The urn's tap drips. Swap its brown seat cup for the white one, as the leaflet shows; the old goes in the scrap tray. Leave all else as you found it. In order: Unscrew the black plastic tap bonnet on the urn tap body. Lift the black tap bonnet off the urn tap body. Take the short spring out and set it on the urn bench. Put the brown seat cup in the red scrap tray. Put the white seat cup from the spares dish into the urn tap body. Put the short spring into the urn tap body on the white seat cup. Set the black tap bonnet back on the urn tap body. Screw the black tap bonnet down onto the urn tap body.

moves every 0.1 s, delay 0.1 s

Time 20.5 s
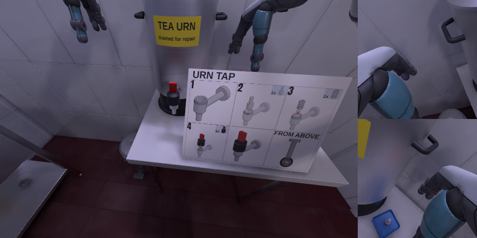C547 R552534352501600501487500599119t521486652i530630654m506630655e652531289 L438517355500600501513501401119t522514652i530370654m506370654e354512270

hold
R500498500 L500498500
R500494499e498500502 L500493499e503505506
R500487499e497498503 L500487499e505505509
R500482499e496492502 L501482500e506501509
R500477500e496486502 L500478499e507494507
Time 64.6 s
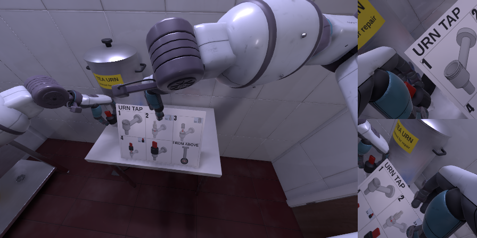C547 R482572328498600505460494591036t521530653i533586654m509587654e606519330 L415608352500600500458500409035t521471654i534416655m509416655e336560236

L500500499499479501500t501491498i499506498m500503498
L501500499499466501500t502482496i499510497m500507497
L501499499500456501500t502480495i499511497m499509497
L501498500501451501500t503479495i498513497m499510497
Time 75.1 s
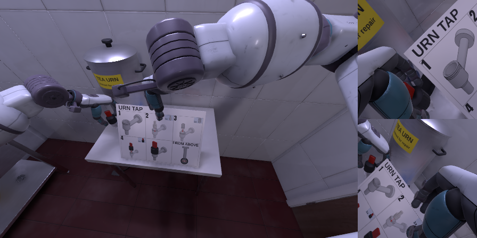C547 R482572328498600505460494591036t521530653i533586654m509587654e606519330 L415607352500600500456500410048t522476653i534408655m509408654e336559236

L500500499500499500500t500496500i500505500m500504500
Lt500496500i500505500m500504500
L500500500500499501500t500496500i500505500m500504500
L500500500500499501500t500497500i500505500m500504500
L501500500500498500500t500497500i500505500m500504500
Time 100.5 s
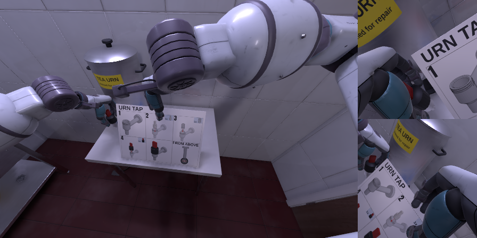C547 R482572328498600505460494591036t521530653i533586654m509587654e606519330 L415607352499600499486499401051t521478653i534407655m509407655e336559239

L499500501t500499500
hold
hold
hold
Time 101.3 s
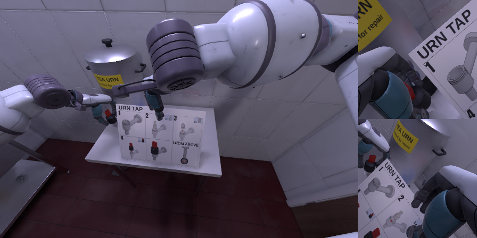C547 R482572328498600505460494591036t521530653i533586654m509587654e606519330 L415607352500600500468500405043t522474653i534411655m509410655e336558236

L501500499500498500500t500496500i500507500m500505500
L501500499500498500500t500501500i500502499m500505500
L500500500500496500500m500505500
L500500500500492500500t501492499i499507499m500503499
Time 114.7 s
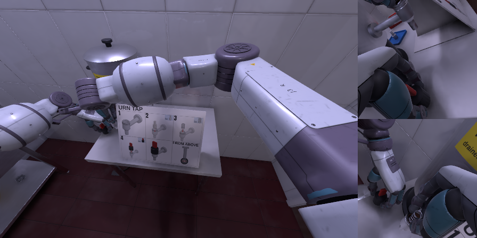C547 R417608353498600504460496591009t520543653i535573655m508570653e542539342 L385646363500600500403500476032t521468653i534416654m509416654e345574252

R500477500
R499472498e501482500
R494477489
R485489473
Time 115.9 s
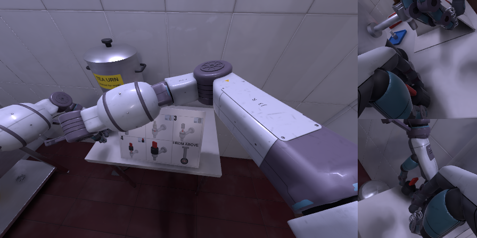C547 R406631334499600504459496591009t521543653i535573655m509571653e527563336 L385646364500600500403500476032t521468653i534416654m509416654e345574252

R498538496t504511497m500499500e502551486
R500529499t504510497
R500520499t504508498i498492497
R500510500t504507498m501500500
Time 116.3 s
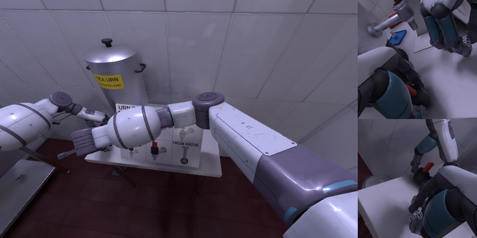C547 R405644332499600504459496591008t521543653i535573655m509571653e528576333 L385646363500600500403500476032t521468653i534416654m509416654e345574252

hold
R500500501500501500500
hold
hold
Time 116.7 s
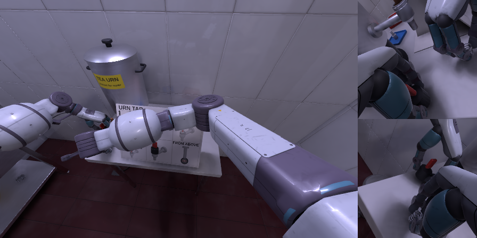C547 R405647332498600504460496591009t521542653i535573655m509571653e528578332 L385646363500600500403500476032t521468653i534416654m509416654e345574252

hold
R500501500
R500503500e502509497
R500505500e503515495
R501505500e503517494
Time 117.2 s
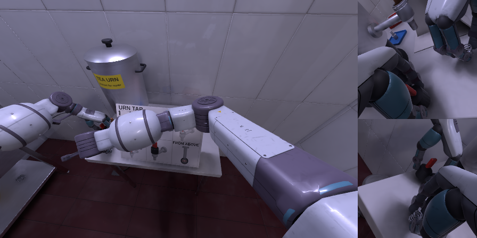C547 R405647332499600504460496592009t521542653i535573655m509571653e528579332 L385646363500600500403500476032t521468653i534416654m509416654e345574252

R501505500e502512496
R501505500
R500506500
R500505500
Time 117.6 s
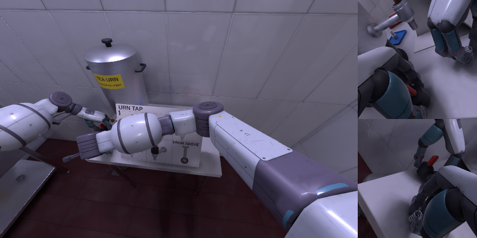C547 R406649332499600504460496592009t521542653i535572655m509571653e529584330 L385646363500600500403500476032t521468653i534416654m509416654e345574252

R500500500t504509498m499500500
hold
hold
hold
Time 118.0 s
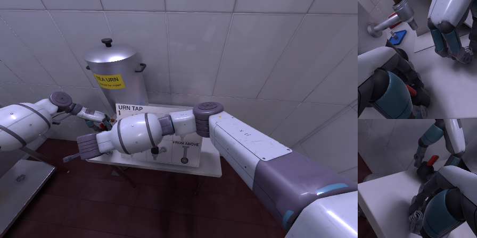C547 R405649332498600504460496592009t521542653i535572655m508571653e529584330 L385646363500600500403500476032t521468653i534416654m509416654e345574252

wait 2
L500501500
R500501500 L500502500
R500502500e500496497 Le502497500
R500502499e500492495 L500501499e504493501
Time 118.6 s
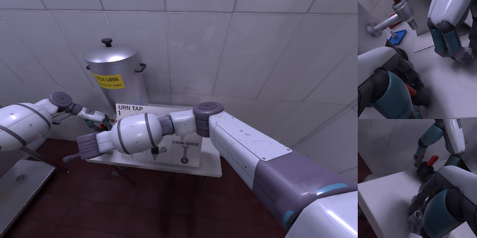C547 R405649332498600504460496592009t521542653i535572655m508571653e529584329 L385646363500600500403500476032t521468653i534416654m509416654e345574252

Re499487492 L500500500e506488501
R500504498e499486490 Le508488502
Re499483489 L500502500e509486502
Re499482487 Le511486503
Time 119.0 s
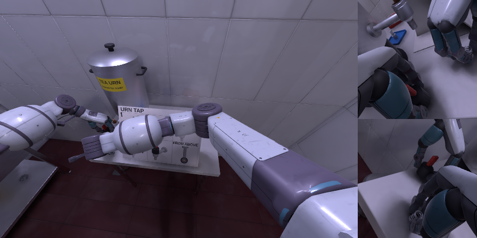C547 R405656335499600504460496592009t522542653i535572655m508571653e528586330 L385653366500600500403500476032t521468653i534416654m509416654e347577255

Re499481486 Le512486502
R499502499e498481486 L500500500e512486503
R500502499e498483487 Le511487502
R500501500e499485489 L500500500e510489502
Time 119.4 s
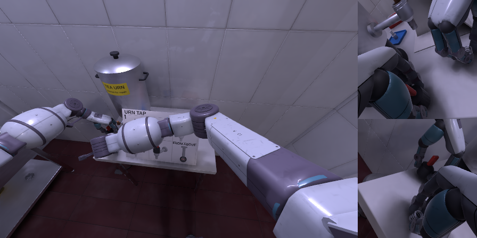C547 R404667342499600504460496591009t522542653i535572655m508571653e527589332 L384663373500600500403500476032t521468653i534416654m509416654e350582263

R500500501e499488491 L499499500e508491501
R500499501e500493494 L500497501e505494501
R500500500e500498497 L500499500
Rm501500501
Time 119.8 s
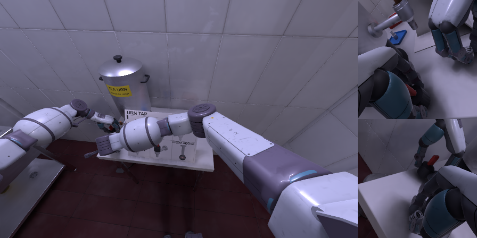C547 R403673347499600504460496591009t522542653i535572655m508571653e525590333 L383669378500600500403500476032t521468653i534416654m509416654e353584269

hold
Rt504510497i498491497m500499499
Rt504512497m500498499
R500500500
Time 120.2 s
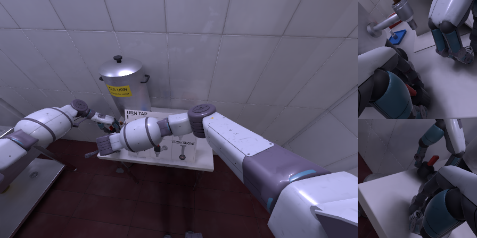C547 R403673347498600504460496592009t522542653i535572655m509571654e525590333 L383669378500600500403500476032t521468653i534416654m509416654e353585269

hold
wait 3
Rt502506499i499495499m500499500
R500499502t500501500i500499500m500499500e502506498
Rt500499500i500501500m500501500e503508497
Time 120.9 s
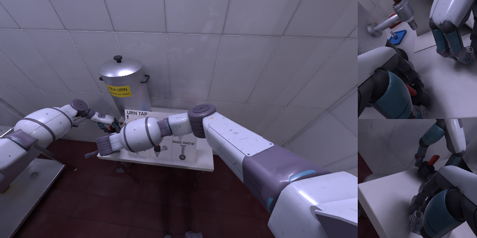C547 R403673347498600504460496591009t522542653i535573655m509571654e525590333 L383669379500600500403500476032t521468653i534416654m509416654e353584269

R501500502
Rt500499500i500501500m500502500
Ri500501500m500502500
Rt500495500i500505500m500506500
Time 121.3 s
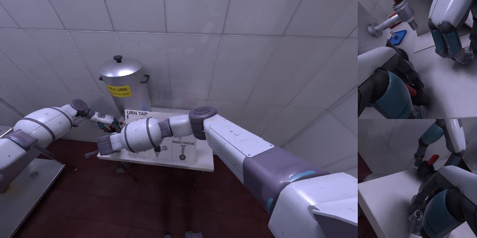C547 R404673347499600504460496592013t521541653i535575655m509573654e526592332 L383669378500600500403500476032t521468653i534416654m509416654e353584269

Rt500492500i500509499m500509500
Rt500494500i499507500
Ri499503500
hold
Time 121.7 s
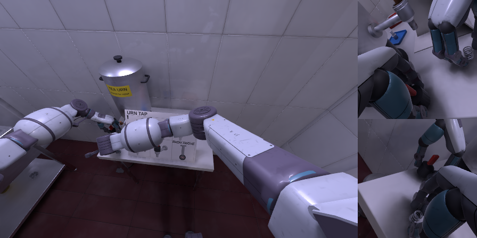C547 R403673347498600504460496591028t521534653i534582655m509582654e526592332 L383669378500600500403500476032t521468653i534416654m509416654e353584269

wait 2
Re502507497
R500493500e504511495
R501483500e507512495
R500471501e506504499
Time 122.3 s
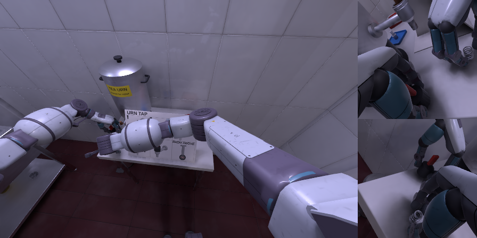C547 R403672347499600504460496591028t521534653i534582655m509582654e527594331 L383669378500600500403500476032t521468653i534416654m509416654e353584269

R500466500
R500471500
R500484501
hold
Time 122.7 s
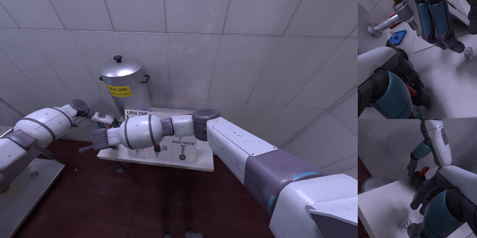C547 R403660347498600504460496591028t521534653i534582655m509582654e529594332 L383669379500600500403500476032t521468653i534416654m509416654e353584269

R500501500
hold
hold
Rt500495501i499507502m499496498
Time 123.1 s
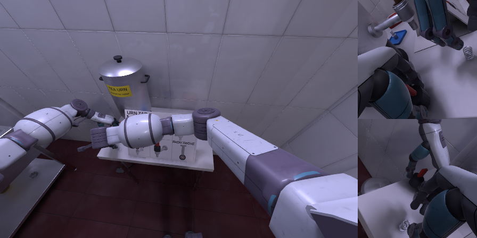C547 R403659347498600504460496591028t521534653i534582655m509582654e529593332 L383669379500600500403500476032t521468653i534416654m509416654e353584269

Rt500481502i497523503m498481483
Rt500466501i494536500m498475463
Rt501464499i491534497m500478453
Rt500473497i491524495m501493461
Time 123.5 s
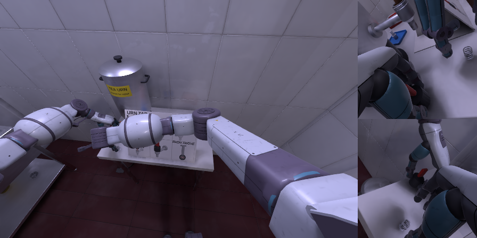C547 R403659347498600504460496591064t521502655i528618656m507555616e529593332 L383669379500600500403500476032t521468653i534416654m509416654e353584269

Rt500484497m501499478
Rm501500491
Rm500500496
Rm500500498
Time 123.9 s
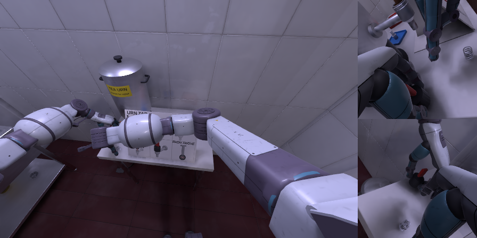C547 R403659347498600504460496591084t522487652i522629653m508554594e529593332 L383669379500600500403500476032t521468653i534416654m509416654e353584269

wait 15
R500500501 L500500501 B500498502
R499500502500501500500 L500500503500501500500 B500496504
R499500503 L501500504 B500493506
R499500504500502500500 L502500505500502500500 B501491508
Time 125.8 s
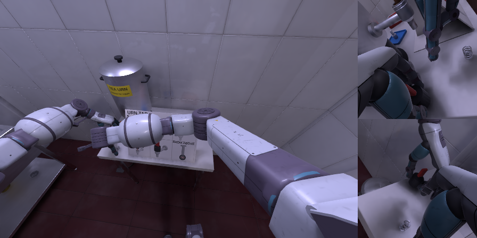C547 R403659348499600504461496592085t522486652i522629653m508554593e529594332 L383669379500600500403500477032t521468653i534416654m509416654e354585270

R500500505500502500500 L501500506500502500500 B501489509
R499500505500502500500 L501500507500502500500 B501488511
R498500506500502500500 L501500508500502501500 B500487512
R498500506500503500500 L501500508500503501500 B501486514
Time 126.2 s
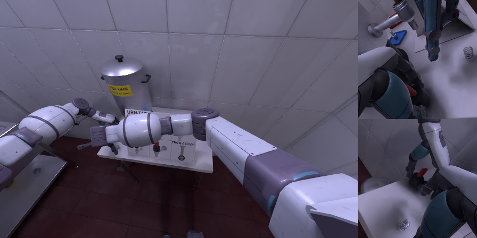C547 R403659349499600504463496593085t522486652i522629653m508554593e528594331 L383669381500600500402500479032t521468653i534416654m509416654e355585273

R498500506500503500500 L502499509500503500500 B501484514
R498500507500503500500 L501499510500503500500 B501483515
R499500508500503500500 L502500511500503500500 B501483515
R499500509500503500500 L502500510500503500500 B501483516
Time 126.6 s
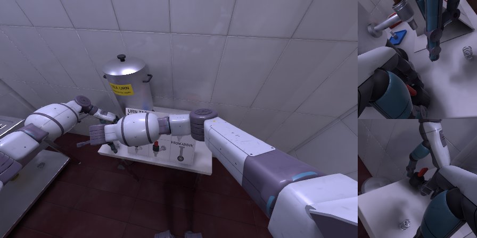C547 R402659352499600504467496594085t522486652i522629653m508554593e526594331 L384669385500600500401500483032t521468653i534416654m509416654e359585278

R498500508500503500500e496496501 L501500509500503501500 B501483516
R497500507500503500500 L502500509500503501500 B501483516
R498499507501503500500 L502499509500503500500 B501484515
R499500507500503500500 L502500509500503500500 B501484514
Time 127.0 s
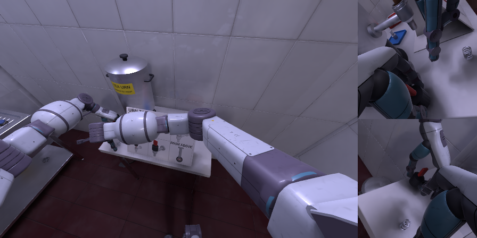C547 R401659356499600504471496596085t522486652i522629653m508554593e524593331 L385669389500600500401500488032t521468653i534416654m509416654e363586284

R499500506500502500500 L502500509 B501485513
R499500506500502500500 L501500508500502501500 B501487512
R499500506500502500500 L501500506500502500500 B500489511
R499501505500502500500 L501500505500502500500 B500490509
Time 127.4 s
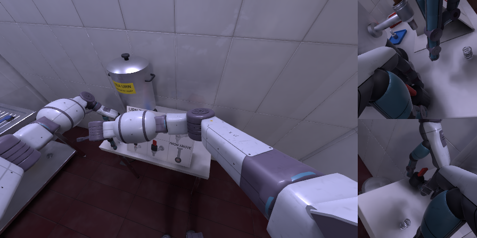C547 R400659358499600504474496597085t522486652i522629653m508554593e522593330 L385669392500600500400500491032t521468653i534416654m509416654e367586288

R499501503 L500500504 B500492507
R500500502501501500500 L502500504500501500500t502480495i498512497m500509498 B501494506
R500500502 L501500502500501500500 B500496504
hold
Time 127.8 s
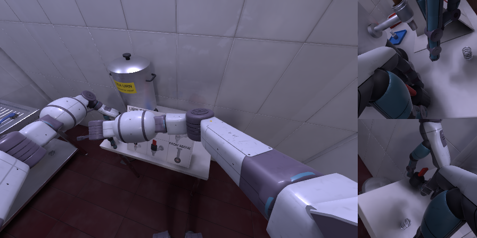C547 R400659360499600505476495597085t522486652i522629653m508554593e521593330 L386669394500600500400500493032t521468653i534416654m509416655e370585291

L499500500
hold
hold
hold
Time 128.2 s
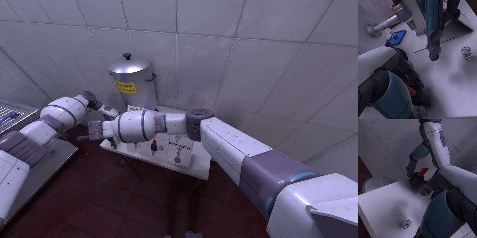C547 R400659360499600505476495597085t522486652i522629653m508554593e522593330 L386669394500600500400500493032t521468653i534416654m509416655e370585291

hold
hold
hold
hold
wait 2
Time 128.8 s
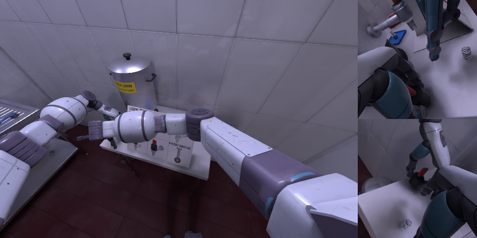C547 R400659360499600505476495597085t522486652i522629653m508554593e522593330 L386669394500600500400500493032t521468653i534416654m509416655e370585291

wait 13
R502491502t500507502i499491502
R504481504t500511502i499487502
R505474506t500513501i500486501
R505475506t500511500i500489500
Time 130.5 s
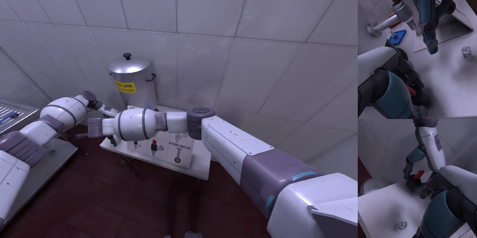C547 R401654361499600505476495597071t522495654i521618655m508554593e523592331 L386669394500600500400500493032t521468653i534416654m509416655e370585291

R506475506501500500500t500509500i500490500e506486508
R505475505t500509500i500490500e506485509
R505475506t500510500i500490500e506486508
R506476506500500500500t500510500i500490500e506489507
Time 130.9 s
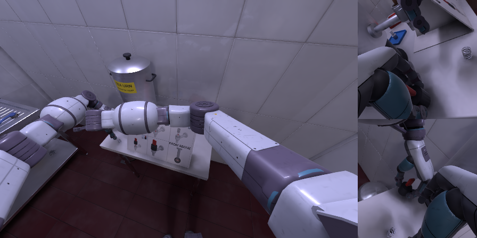C547 R404643363499600506476494597049t522509654i522603655m508554593e526585335 L386669394500600500400500493032t521468653i534416654m509416655e370585291

R506475506t500509500i500489500e506488506
R505474506t500509500i501489500e505487506
R505475505t500509500i501489500e505487506
R506476506501500500500t499510500i500495500 Lm499510496
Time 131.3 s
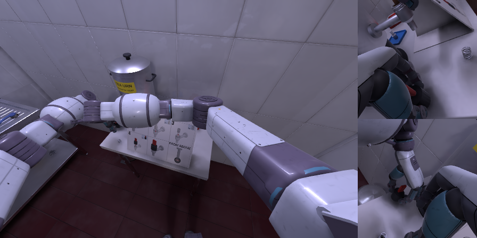C547 R405634365498600506476494597034t522519654i522591655m508554593e528582337 L386669394500600500400500493032t521468653i534416654m509416655e370585291

R506476506t499510500i500495500
R505475506t500506500i500499500
R506475506t501502499i501493499m500500499
R507475507t500501500i500498500m500500501e506486506
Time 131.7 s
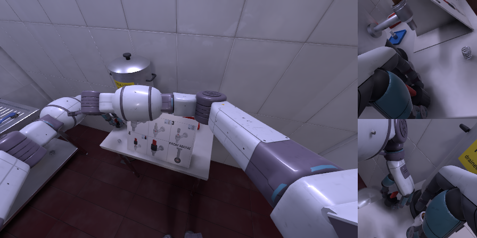C547 R408623368498600507476493597020t521529653i523585655m508554592e531576340 L386669394500600500400500493032t521468653i534416654m508416654e370585291

R507477508t500504500i500498500m500500501e507485506
R508478509501500500500t500505499i500498499m500501500
R511484512t500501500i500499500
R514492514t500501500
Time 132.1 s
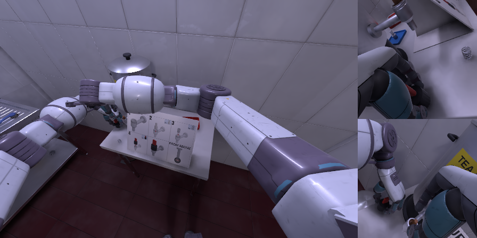C547 R411614371498600508476492597015t522533653i523582654m508555592e533572341 L386669394500600500400500493032t521468653i534416654m508416654e370585291

R514502515500500500500t500505499i500496499m500500499
R512507513t500501500i500501500m500500501
R508507508
R503504503
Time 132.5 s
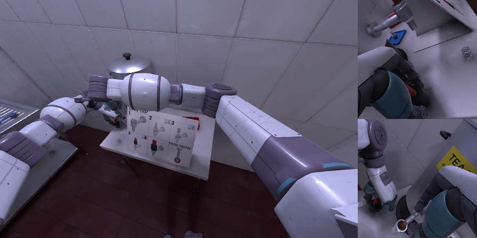C547 R416615376498600508476492597013t522534653i523582654m508555592e538572342 L386669394500600500400500493032t521468653i534416654m508416654e370585291

hold
hold
hold
hold
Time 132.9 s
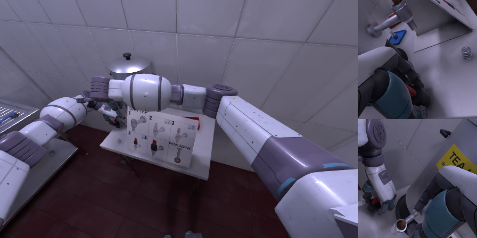C547 R416616377498600508476492597015t521533653i523584655m508555593e539572342 L386669394500600500400500493032t521468653i534416654m508416654e370585291

R499511504
R497522507e498507497
R496529507e498511496
R497527504501500501500e499511496
R499526501
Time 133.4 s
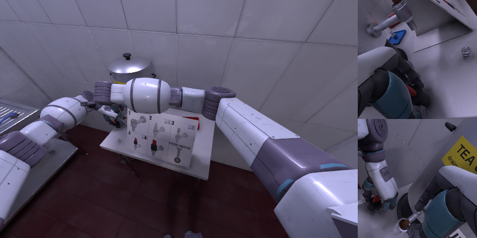C547 R415623379499600508476492597015t521533653i523584655m508555593e538575341 L386669394500600500400500493032t521468653i534416654m508416654e370585291

R500522500
R500512500
hold
R500500500
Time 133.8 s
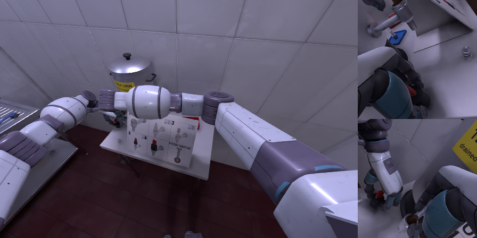C547 R415631379498600508476491597015t521533653i523584655m508555593e538579340 L386669394500600500400500493032t521468653i534416654m508416654e370585291

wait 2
R500501500t500503500i500498500
Rt500504500i500496500
R500501500t500504500
R500499500t500504500i500496500
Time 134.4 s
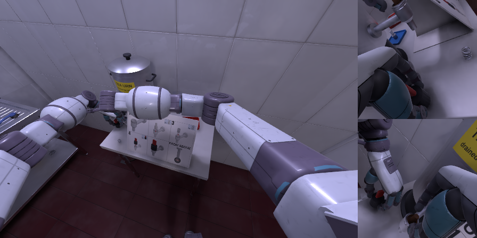C547 R415632379498600508476491597011t522536653i523581655m508555593e538580340 L386669394500600500400500493032t521468653i534416654m508416654e370585291

R500490500t500504500i501496500
R500480500t500504500i501496500
R500473500t500504500i501496500e500484505
R500471500500499500500t500504500i500496500e500482506
